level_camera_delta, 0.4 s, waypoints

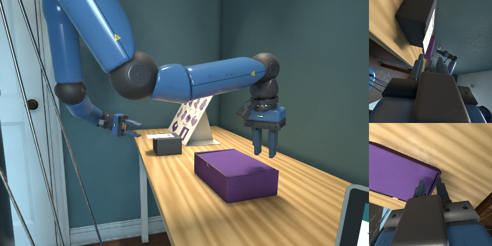R 221 185 663, 12 98 15, 77 0 -64, 30. L -205 206 1079, 90 17 -40, 16 -99 -7, 35. Base. Camera 309, 0 16 99, 100 0 0

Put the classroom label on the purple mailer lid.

R500500500500501500500 L528523508500500500500 B500500500
